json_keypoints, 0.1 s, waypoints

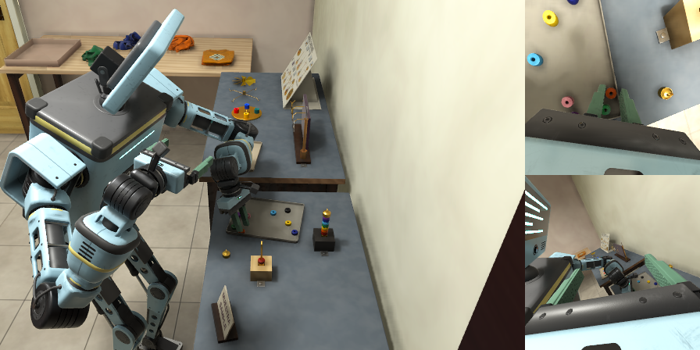R 411 -158 462, 5 100 -7, 99 -5 -14, 110. L 431 109 39, 31 -7 -95, -22 -98 0, 26. Base. Camera 900 -931 1014, -30 77 -56, 93 37 1
{"right": {"points": [405.7, -277.9, 470.0, 346.9, -154.7, 470.6, 475.5, -161.8, 452.8]}, "left": {"points": [394.0, 117.5, 153.0, 426.2, 86.9, 39.2, 436.3, 131.5, 39.3]}, "base": [0.0, 0.0, 0.000]}

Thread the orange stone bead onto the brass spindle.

{"right": {"points": [405.4, -277.2, 470.8, 346.8, -154.0, 471.4, 475.3, -161.3, 453.5]}, "left": {"points": [396.2, 117.1, 141.8, 431.2, 99.1, 28.0, 435.6, 118.6, 28.1]}, "base": [-0.6, 0.0, 0.000]}
